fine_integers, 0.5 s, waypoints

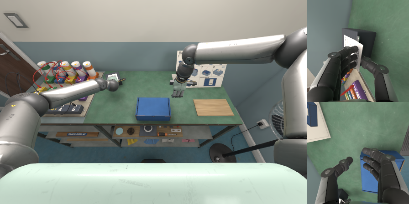R 589 -154 147, 20 0 -98, -98 1 -20, 25, tips 0 -22 145, 23 20 146, 0 20 146, -23 20 146. L 765 330 82, 76 31 -57, -52 -24 -82, 0, tips 0 8 144, 23 -8 147, 0 -9 146, -23 -9 146. Base. Head 0 54. Camera 129 1 680, 58 0 -82, 0 -100 0
58890,-15406,14722,-21059,21212,-2162,2458,0,-2202,14453,2303,1993,14633,0,2026,14633,-2303,2043,14628,76461,33046,8166,-18891,12394,-6736,0,0,807,14368,2303,-772,14688,0,-854,14649,-2303,-874,14554,0,0,0,-13,9494

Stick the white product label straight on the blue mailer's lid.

58951,-15363,14729,-21059,21213,-2163,2468,0,-2211,14445,2303,2024,14674,0,1943,14637,-2303,2067,14631,77771,33652,11972,-18938,12430,-6627,0,0,-386,13723,2303,395,14234,0,113,14238,-2303,-228,14256,-17,19,0,-16,9490
